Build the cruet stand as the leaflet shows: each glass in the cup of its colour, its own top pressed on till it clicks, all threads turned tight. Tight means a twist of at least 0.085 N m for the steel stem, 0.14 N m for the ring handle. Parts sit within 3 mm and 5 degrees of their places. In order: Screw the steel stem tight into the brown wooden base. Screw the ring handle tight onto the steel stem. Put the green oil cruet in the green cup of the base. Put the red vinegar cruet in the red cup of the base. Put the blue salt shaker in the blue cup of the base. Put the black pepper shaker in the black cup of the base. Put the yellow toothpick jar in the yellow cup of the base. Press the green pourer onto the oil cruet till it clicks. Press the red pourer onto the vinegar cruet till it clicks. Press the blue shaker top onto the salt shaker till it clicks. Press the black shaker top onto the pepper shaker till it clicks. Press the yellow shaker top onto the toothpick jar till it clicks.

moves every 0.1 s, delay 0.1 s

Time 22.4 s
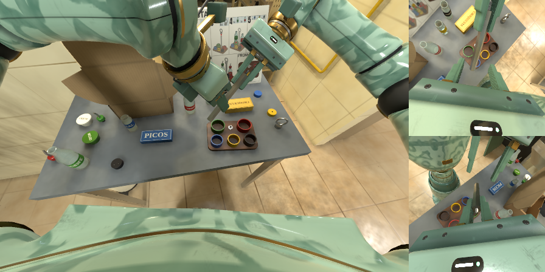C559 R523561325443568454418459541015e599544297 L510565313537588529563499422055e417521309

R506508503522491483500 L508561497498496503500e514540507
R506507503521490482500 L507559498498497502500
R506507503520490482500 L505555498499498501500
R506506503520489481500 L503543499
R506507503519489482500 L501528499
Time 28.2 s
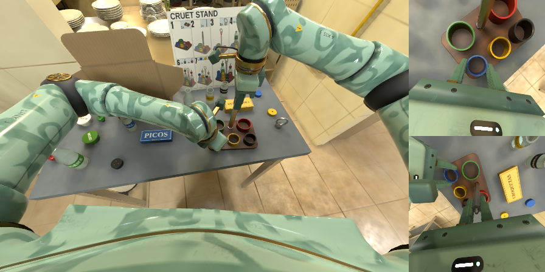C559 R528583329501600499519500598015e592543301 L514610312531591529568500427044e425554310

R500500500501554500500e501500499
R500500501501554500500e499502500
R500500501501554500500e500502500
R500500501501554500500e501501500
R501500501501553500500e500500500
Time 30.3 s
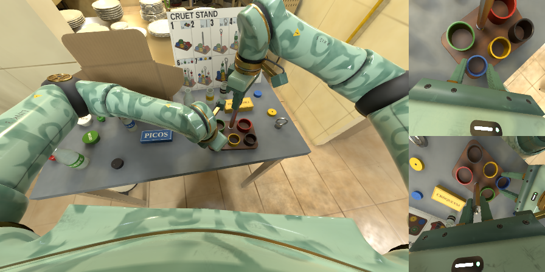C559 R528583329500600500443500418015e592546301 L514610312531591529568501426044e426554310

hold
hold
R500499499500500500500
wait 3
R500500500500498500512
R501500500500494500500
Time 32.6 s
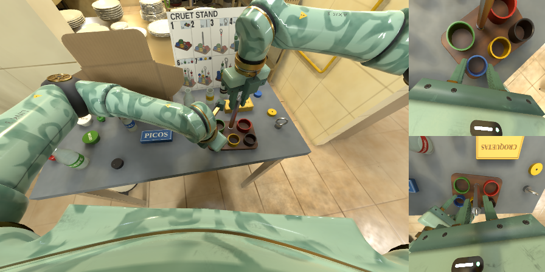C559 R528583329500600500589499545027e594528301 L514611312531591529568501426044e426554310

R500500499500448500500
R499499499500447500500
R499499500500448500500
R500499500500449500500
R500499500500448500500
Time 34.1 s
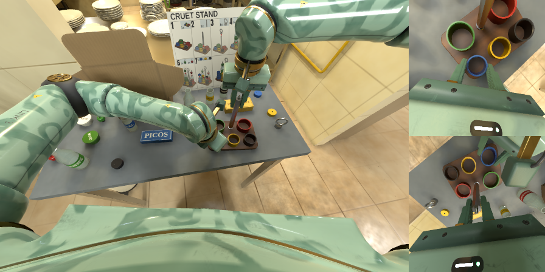C559 R528583329500600500400500509015e592516299 L514611312531591529568501426044e425554310

R500500500500521500500
R500500500500542500500
R500500499500551500500
R500500499500552501500
R499500499500552501500
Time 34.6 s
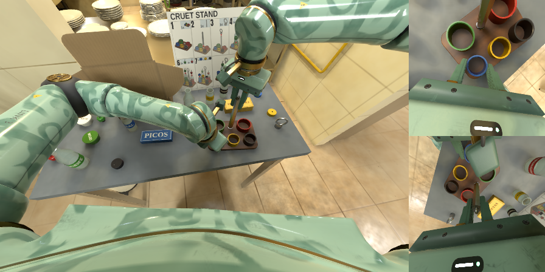C559 R528583329501600500425501566015e593517299 L513611312531591529568501427044e425554310

R499500500500553501500
R499500500500553501500e501512502
R499500500500553501500
R499500500501553501500
R499500500501553501500
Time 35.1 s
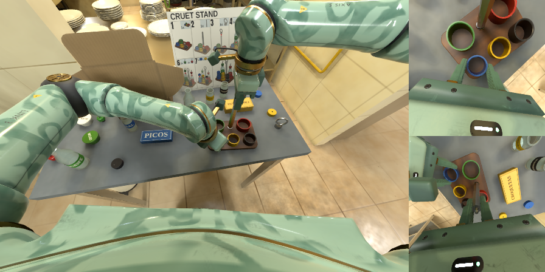C559 R528583329501600499525500597015e593523300 L513610312531591529568500427044e425554310

R499500501501553501500
R500500501501552501500
R500500501501553501500
R500500501501552500500
R500500501501552500500e500513501
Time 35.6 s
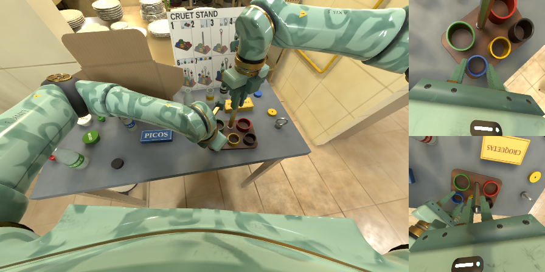C559 R528583329501600499595500530015e594528301 L514610312531591529568500427044e426554310

R500501501501553500500
R500501501501552500500
R501501501501553500500
R501501501501553500500
R501501501501553500500
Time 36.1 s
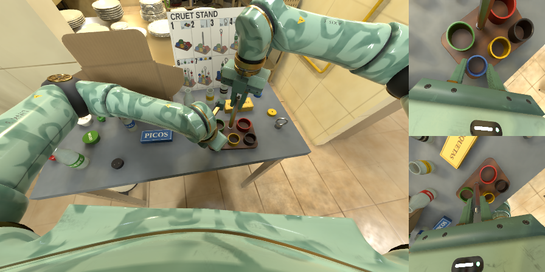C559 R528583329500600499577500436015e594535301 L514610312531590530568501427044e426554310

R501501501501553499500
R501501501501553499500e498516500
R502501500500553500500
R501501500500553500500
R501501500500552500500
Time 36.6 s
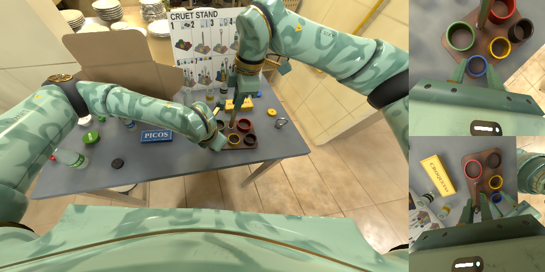C559 R528584329500600500496500400015e593541301 L514611312531590530568501426044e426555310

R501501500500549500500
R501501500500531500500
hold
hold
hold
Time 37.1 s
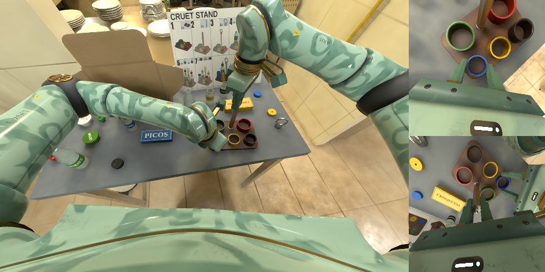C559 R528584329500600500442500418015e592546301 L514611312531590529568501426044e426555310

R500499499500500500500
hold
hold
hold
R500499499500500500500
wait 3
R501500500500498500512
R501501500500494500500
R501501500501476500500
R500500499501457500500
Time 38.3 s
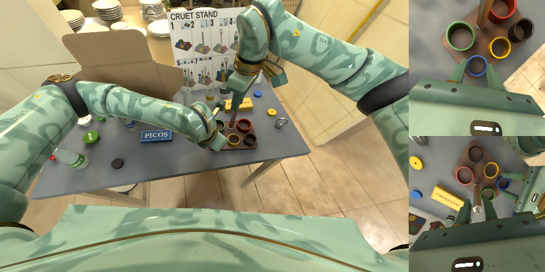C559 R528584329500600500446500416027e592546301 L514611312531591529568500426044e425555310

R500499499500449500500
R500499500500448500500
R500499500500448500500
R500499499500448500500
R500499499500448500500
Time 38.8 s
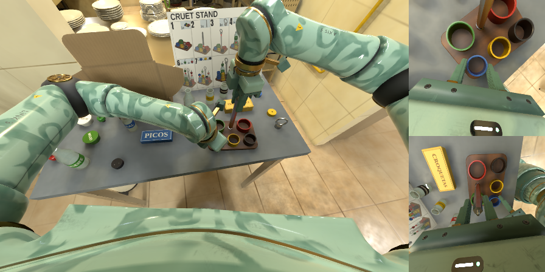C559 R528584329500600500534500406027e594538301 L514611312531591529568500426044e425555310

R499499500500448500500
R499499500500448500500
R500499499500448500500
R500500499500448500500
R500500500501448500500
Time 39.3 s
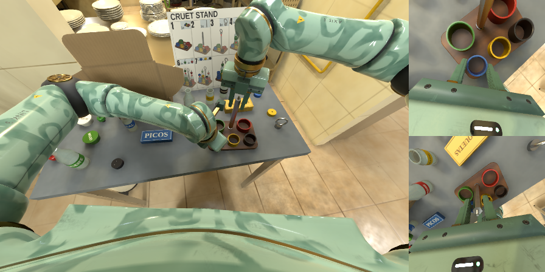C559 R528584329501600500597499477027e594531301 L514611312531591529568500426044e426554310

R500499500500448500500
R500499499500449500500
R500499500500448500500
R500499500500447500500e501495499
R500499499500447500500
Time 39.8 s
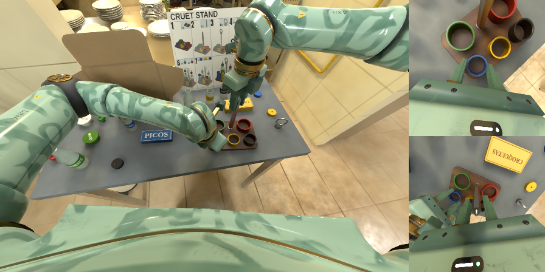C559 R528584330501600500564500577027e594525300 L514611312531591529568500426044e425555310

R500500499500448500500
R500499499500448500500
R500499500500448500500
R499499500500449500500
R500499499500448500500
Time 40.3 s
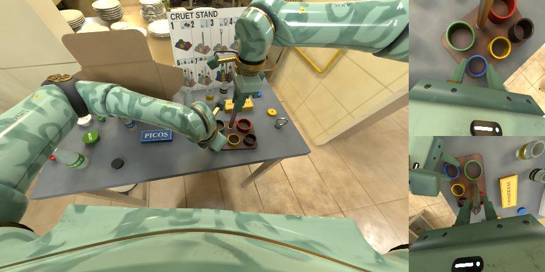C559 R528584329500600500480500598027e593521300 L514611312531591529568500426044e425554310

R500499499500447500500
R500499500500448500500
R500500500500448500500
R500500499500452500500
R500500499500470499500
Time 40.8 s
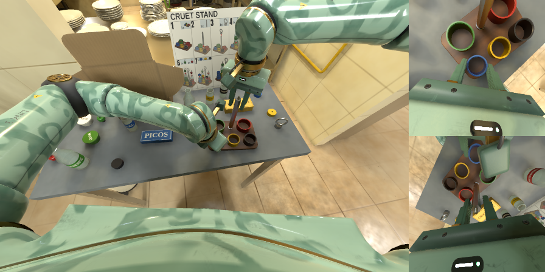C559 R528584329500600500404500528027e592516299 L514611312531591529568500426044e426554310

R500499500500489500472
R500499500500498500500
R500499499500503500500
R500499499500521500500
R500499499500542500500
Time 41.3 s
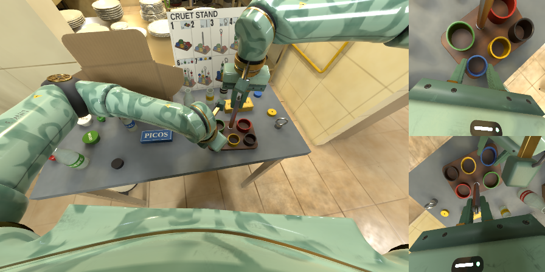C559 R528584329500600500401500511015e592516299 L514611312531591529568500426044e425554310

R500499499500551500500
R500500499500552500500
R499499499500552500500
R499499500500553500500
R499500500500553501500
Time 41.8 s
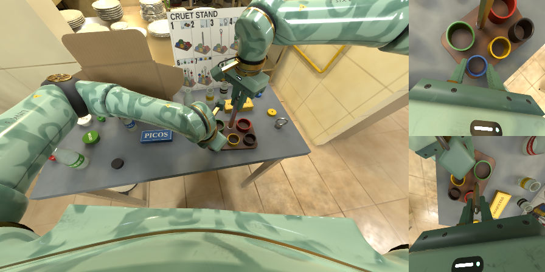C559 R528584329501600500448501585015e593519300 L513611312531591529568500427044e425554310

R500500499500553501500
R500500499501552500500e502511501
R499500500501552500500
R499500500500553501500
R500500500501552501500
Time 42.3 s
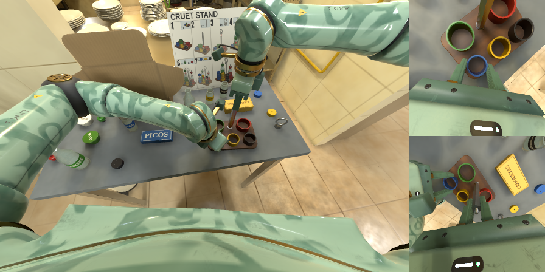C559 R528584329501600499553500585015e594525300 L513611312531591529568500427044e425554310

R500500501501552500500
R500500501501553500500
R500500501501553500500
R500500501501552500500
R501500501501553500500
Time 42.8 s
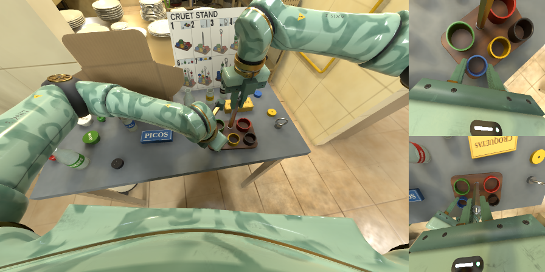C559 R528584329500600499599500511015e594529301 L514611312531591529568500427044e426555310

R501500501501553500500e501515500
R501500501501553500500
R501501501501552500500
R501501501501552500500
R501501500500553500500
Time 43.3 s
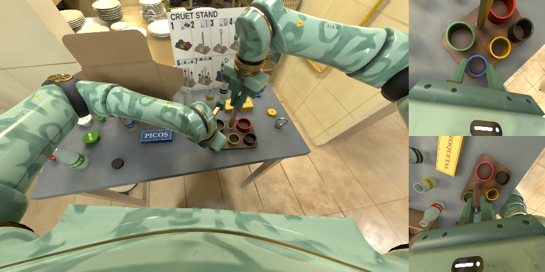C559 R528584329500600500562500422015e594536301 L514611312531590530568501427044e426555310

R501501500500553500500
R501501500500552500500
R501501500500552500500
R501501500500550500500
R501501499500531500500
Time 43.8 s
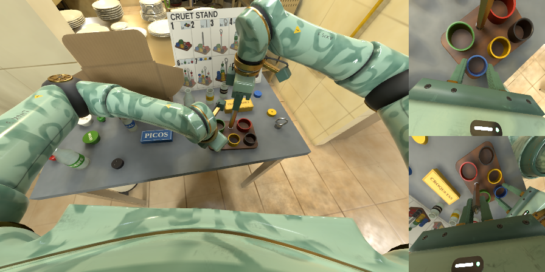C559 R528584329500600500459500409015e592544301 L514611312531590529568501426044e426555310

R501501499500511500500
hold
hold
R500499499500500500500
hold
hold
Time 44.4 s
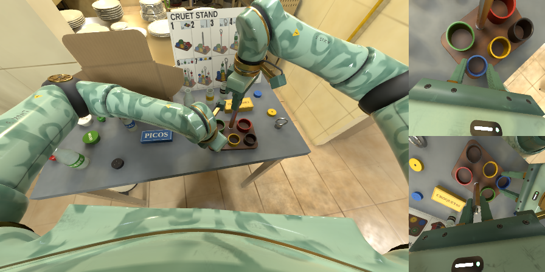C559 R528584329500600500442500419015e592545301 L514611312531590529567501426044e426555310

hold
R500499499500500500500
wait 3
R500499499500500500512
R501500500500498500500
R501501500500493500500
R501500500500475500500
R500499499501457500500
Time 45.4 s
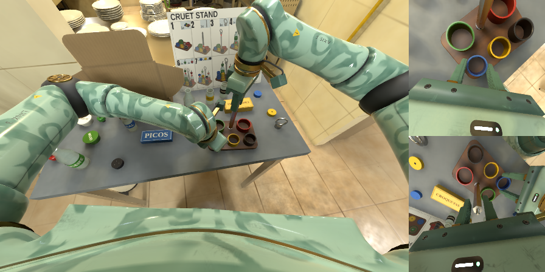C559 R528584330500600500446500416027e592545301 L514611312531591529568500426044e425555310

R500499499501450500500
R500500499500448500500
R500500500500448500500
R500499500500448500500
R500499499500448500500
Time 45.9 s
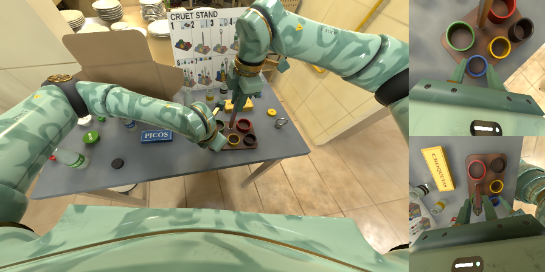C559 R528585329500600500543500410027e594536301 L514611312531591529568500426044e425555310

R500499499500448500500
R500499500501448500500
R500499500501448500500
R500499500500448500500
R500499500500448500500
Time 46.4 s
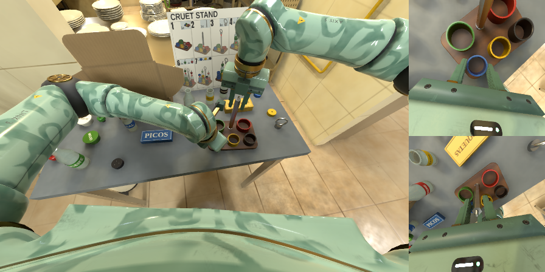C559 R528584329500600500599500487027e594529301 L514611312531591529568500426044e425555310

R500499499500448500500
R500500499500448500500
R499500500500447500500
R499499500501448500500
R500499499500448500500
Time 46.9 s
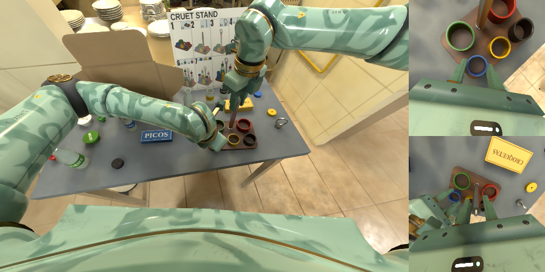C559 R528585329500600500572500570027e594525300 L514611312531591529568500426044e425555310

R501499499500448500500
R500499500500448500500
R500499500500448500500
R499499499500448500500
R500499499500448500500
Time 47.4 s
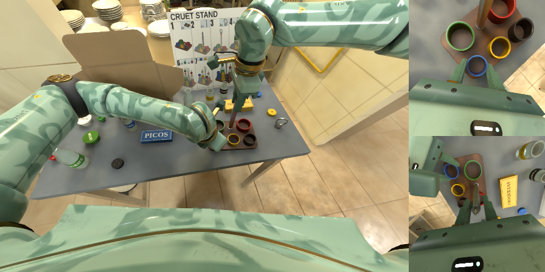C559 R528584329500600500480500598027e593520300 L514611312531591529568500426044e425555310

R500500499500448500500
R500500500500448500500
R500499500500449499500
R500499499500452500500
R500499499500470500500
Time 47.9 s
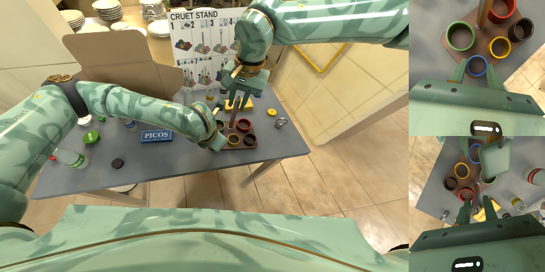C559 R528584329501600500404501528027e592515299 L514611312531591529568500426044e425555310

R500500500500490500472
R500500500500498500500
R500499499500502500500
R500500499500521500500
R500500499500542500500e502507501
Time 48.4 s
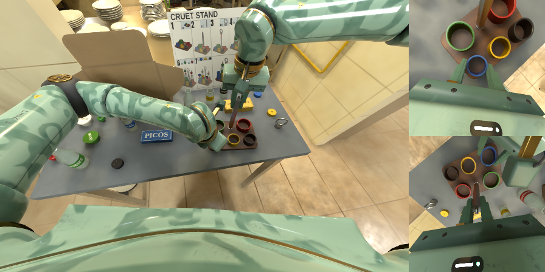C559 R528584329500600500401500515015e592515299 L514611312531591529568500426044e425555310

R500500499500551500500
R500500499500553500500
R500500499500553501500
R500500500500552501500
R499500500500552500500
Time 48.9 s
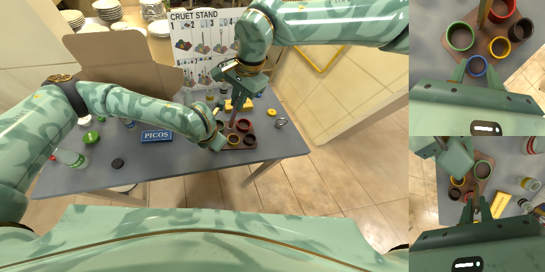C559 R528584329501600500456500590015e593519300 L514611312531591529568500427044e425555310

R499500500501553500500
R499500500501553501500
R500500500500552501500e503513501
R500500500501553500500
R500500500501552500500
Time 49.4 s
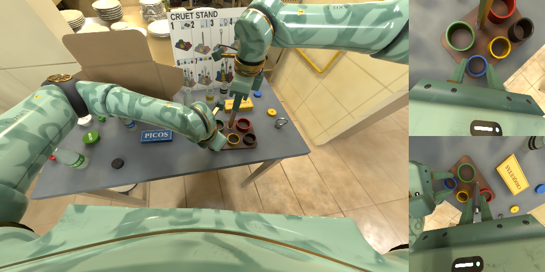C559 R528584329501600499553500585015e594524300 L514611312531591529568500427044e425554310

R500500501501553500500
R500500501501552500500
R500500501501553500500
R501500501501553500500
R501500501501553500500
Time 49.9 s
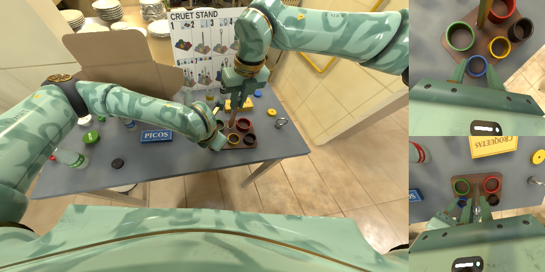C559 R528584329500600499600500500015e594529301 L514611312531591529568500427044e426554310

R501500501501553500500
R501501501501553500500
R501501501501552499500
R502501501500552499500e499515500
R502501500500553500500
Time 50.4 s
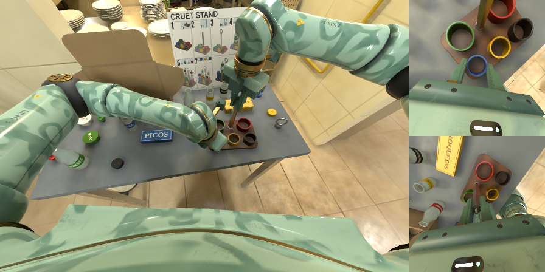C559 R528584329500600500562500421015e594534301 L514611312531590529568501427044e426555310

R502501500501553500500
R501501500500552499500
R501501500500553500500
R501501500500549500500
R501501500500530500500
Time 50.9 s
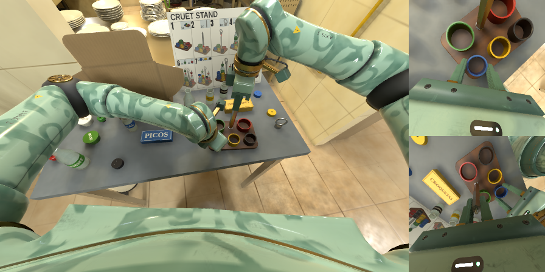C559 R528585329500600500458500409015e592543301 L514611312531590529567500426044e426555310

hold
hold
R501501499500500500500
hold
R500500500
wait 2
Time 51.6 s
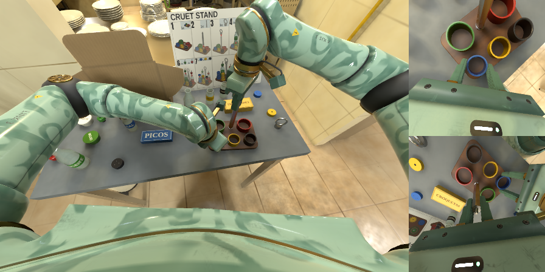C559 R528585330500600500443500418015e592544301 L514611312531590529567500426044e425555310

hold
R500499499500500500500
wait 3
R500500500500500500512
R501500500500499500500
R501501499501494500500
R501500499501477500500
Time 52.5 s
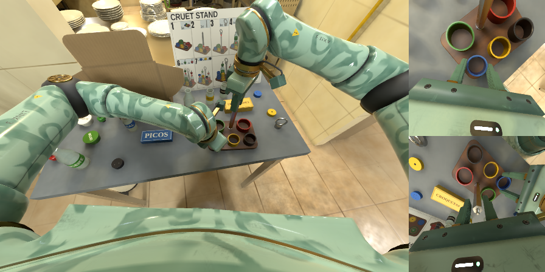C559 R528585329500600500446500416027e593544301 L514611312531591529568500426044e425555310

R500499499500460500500
R500499499500452500500
R500500500500451500500
R500500500500451500500
R499499500500451500500
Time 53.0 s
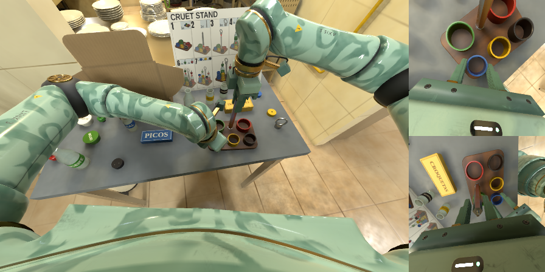C559 R528585330500600500519500402027e594539301 L514611312531591529568500426044e425555310

R499499499500451500500
R500499499500451500500
R500499500501451500500
R500499500501451500500
R500499499500451500500
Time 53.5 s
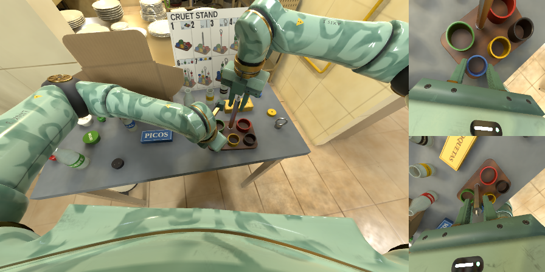C559 R528585330500600500591500458027e594532301 L514611312531591529568500426044e425555310

R500499499500451500500
R500499500500451500500
R500500500500451500500
R500499500500451500500
R500499499500451500500
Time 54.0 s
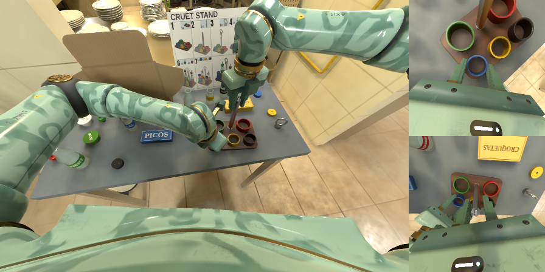C559 R528585330500600500587500549027e594526301 L514611312531591529568500426044e425555310

R500499499500452500500
R500499499500451500500
R500500500500451500500
R500500500500451500500
R499499500500451500500
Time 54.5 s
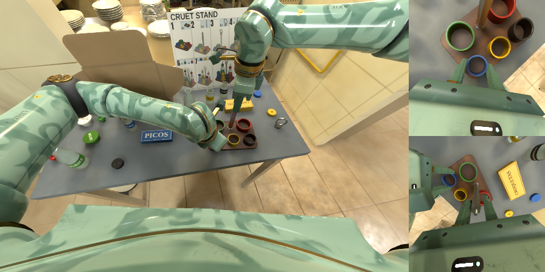C559 R528585330500600500502500600027e593520300 L514611312531591529568500426044e425555310

R500499499500454500500
R500499499500472500500
R500500499500491500472
R500499500500498500500
R500499500500502500500
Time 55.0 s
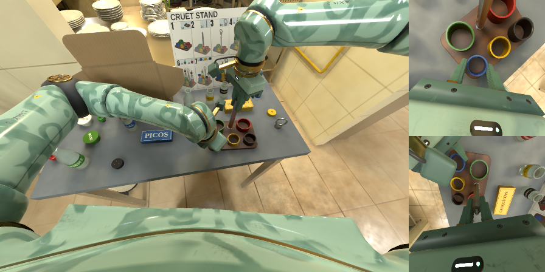C559 R528585329500600500459500591015e593519300 L514611312531591529568500427044e425555310

R500499500500522500500
R500499500501543500500
R500499500501552500500e503511501
R500500500501554500500
R500500500500554500500
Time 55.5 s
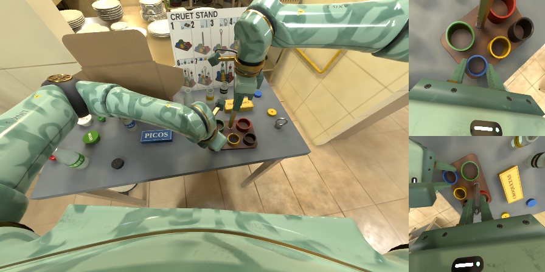C559 R528585329501600500521500598015e593521300 L514611312531591529568500427044e425554310

R500500500501555500500
R500500500501554500500
R500500500501554500500
R500500500501554500500
R501500500501555500500
